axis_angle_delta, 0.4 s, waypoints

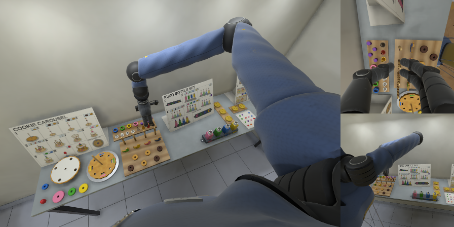R 671 -7 186, 0 0 -100, -100 -8 0, 13, tips 0 -19 176, 15 17 178, -15 17 178. Base. Head -15 50. Camera 140 -17 884, 61 -17 -77, -26 -97 0

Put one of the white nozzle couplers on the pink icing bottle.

position: 2.6 13.7 -3.3; rotation: 0.11 -0.40 -0.91 0.7; thumb: 0.0 0.0 0.0; index: 0.0 0.0 0.0; middle: 0.0 0.0 0.0
base: 0.0 0.0 0.0
head: 0.1 0.0
